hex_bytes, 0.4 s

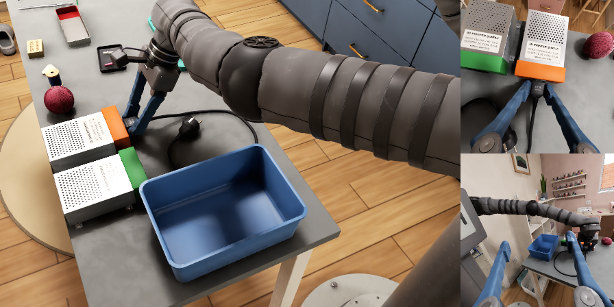R 247 364 733, -56 7 -83, -83 0 56, 124. L -180 663 644, -41 89 -20, -43 0 90, 28. Camera 695, 3 76 65, 100 -4 0

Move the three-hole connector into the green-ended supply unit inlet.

7FF7FC7F57FE80080000070B8037497FF800802FF8
